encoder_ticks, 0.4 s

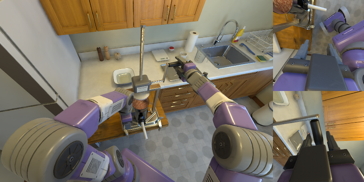R joints -39 39 -23 87 -63 -29 -40, 628 138 528, 67 72 -17, 12 12 98, 52. L joints 54 -21 43 141 -7 50 -53, 244 236 346, 0 -1 -100, -71 -71 1, 64. Torso joints 398. Camera 35 41 966, 53 33 -78, 53 -85 0
1606,2494,1787,3042,1329,1720,1596,52,2662,1812,2538,3655,1970,2622,1446,64,398

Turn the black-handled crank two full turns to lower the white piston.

1617,2549,1803,2963,1308,1741,1639,36,2661,1811,2538,3655,1970,2622,1446,64,398
